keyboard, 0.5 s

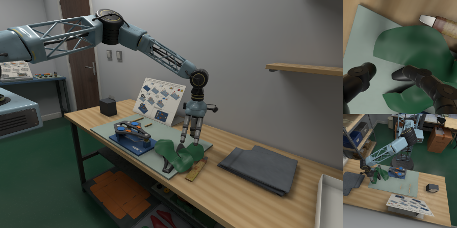R 133 406 808, 0 100 1, -30 0 -95, 41, tips 0 -50 176, 30 124 158, 0 15 178, -30 125 157. Base. Camera 514, 1 36 93, 100 -4 0

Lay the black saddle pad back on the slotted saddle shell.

> a1 f35 w1 k1 e11
